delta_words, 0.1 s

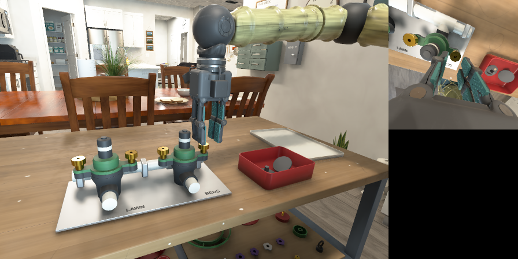R 37 170 493, 0 100 0, 90 0 43, 31. Camera 1105, 1 31 95, 100 -4 0

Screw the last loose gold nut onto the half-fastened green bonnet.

R right 1 up 45 tipaway 0 open 40
